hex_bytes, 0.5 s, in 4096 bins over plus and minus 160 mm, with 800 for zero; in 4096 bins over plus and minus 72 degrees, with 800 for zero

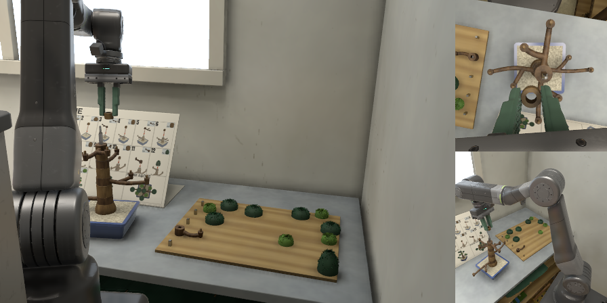R -303 232 1093, 1 97 -26, -100 0 -1, 22. Base. Camera 555, 1 29 96, 100 -2 0

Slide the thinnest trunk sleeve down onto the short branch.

8408927B9800800800DB1800800800
